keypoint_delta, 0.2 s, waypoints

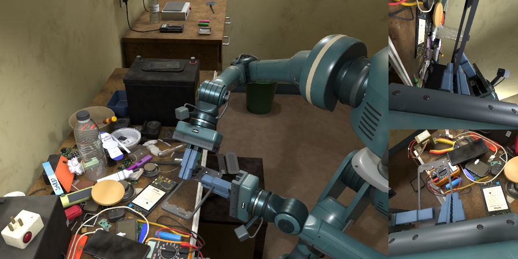R -32 567 631, -33 72 -60, -86 3 51, 2. L 21 580 617, -85 -1 52, 0 -100 -2, 4. Camera 704, -1 57 82, 100 2 0

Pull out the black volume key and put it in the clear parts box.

R500487499496500502504500498 L500501500499506500499497500
